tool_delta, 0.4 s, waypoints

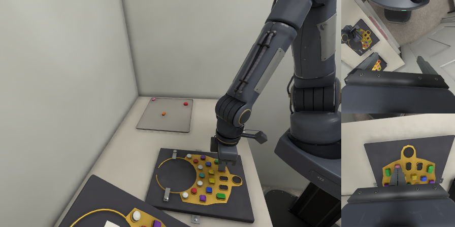R 148 472 365, 0 100 0, -16 -1 -99, 0. L 361 52 107, 0 100 0, 64 0 -77, 110. Base. Camera 518, -3 57 82, 100 5 0

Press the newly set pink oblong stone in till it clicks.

R501499498500500500523 L500500500500500500500 B500500500
